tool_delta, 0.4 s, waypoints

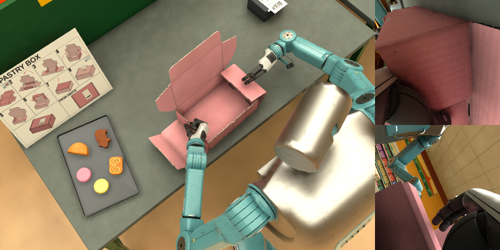R 143 1442 829, -77 53 -35, -22 -74 -64, 50, tips 15 14 124, 21 79 126, 4 80 125. L -90 1479 659, -58 50 64, -74 0 -67, 0, tips 15 -38 124, 17 -49 125, 6 -45 63. Base. Camera 1527, -6 91 40, 100 6 0

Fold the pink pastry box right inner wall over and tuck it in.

R496530523502500500499t500501500i500501500m500500500 L500500501500499500500t503471486i506531481m500500500 B500500500
